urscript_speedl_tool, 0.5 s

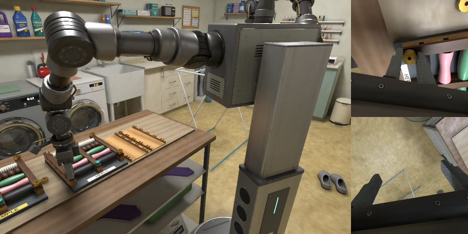R 380 129 1166, 0 100 0, -93 0 -36, 110. L -380 504 636, 0 100 0, -42 0 91, 25. Base. Camera 582, 0 40 92, 100 -1 0

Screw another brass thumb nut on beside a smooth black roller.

speedl(in_tool([0.000, 0.000, 0.000, 0.00, 0.00, 0.00]), a=5) # right
rq_move(0) # right
speedl(in_tool([-0.001, -0.001, 0.000, 0.00, 0.00, 2.23]), a=5) # left
rq_move(255) # left
set_base([0.000, 0.000, 0.000])
